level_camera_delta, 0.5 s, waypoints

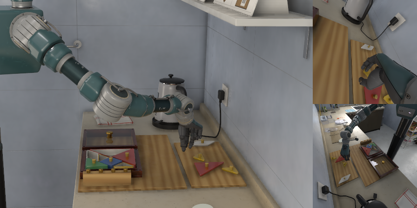R 125 674 1795, -1 100 0, 44 0 90, 25, tips 16 27 124, 24 67 126, 6 67 125, -10 40 66, -22 39 60. Base. Camera 744, 0 27 96, 100 -2 0

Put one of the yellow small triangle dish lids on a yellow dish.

R555516521499515498501t500500500m500500500r500500500l500500500 B500500500
